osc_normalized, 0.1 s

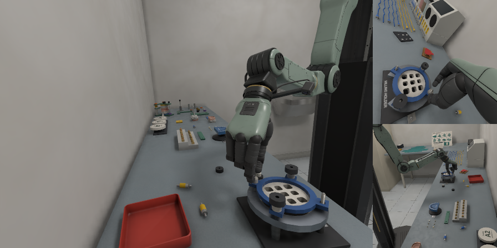R 637 105 100, -1 0 -100, 93 37 -1, 12, tips 20 34 148, 20 78 150, 8 53 89, -14 48 80. Camera 929 355 317, -44 -86 -25, -88 48 -8

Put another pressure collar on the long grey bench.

[-0.002, -0.001, -0.025, 0.000, 0.000, 0.000, 0.79, 0.000, 0.000, 0.000, 0.000, 0.000, 0.000, 0.000, 0.000, 0.000, 0.000, 0.000, 0.000]
